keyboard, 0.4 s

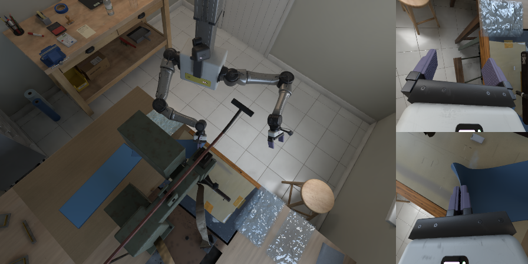R 87 1459 524, -4 71 -71, -100 0 5, 2. L 605 1311 514, 24 72 -65, -81 -22 -54, 94. Base. Camera 1527, 5 91 41, 100 -5 0

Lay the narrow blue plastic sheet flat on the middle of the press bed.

R> d10 f3 s10 e1 z3
